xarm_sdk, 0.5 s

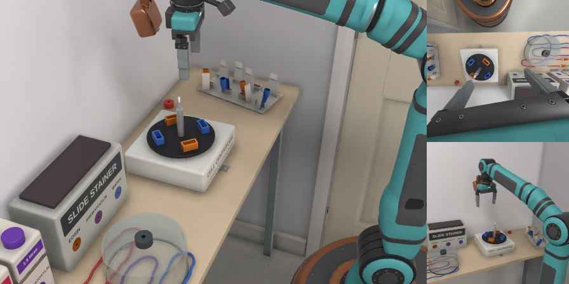R 567 4 383, 0 0 -100, 0 100 0, 110. Camera 343 1014 943, 14 -79 -60, -99 -17 0
arm.set_servo_cartesian([567.4, 3.7, 382.5, -180.0, 0.0, 180.0])
arm.set_gripper_position(850)

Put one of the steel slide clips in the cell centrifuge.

arm.set_servo_cartesian([563.7, -16.0, 374.2, -179.9, -0.1, 179.0])
arm.set_gripper_position(375)
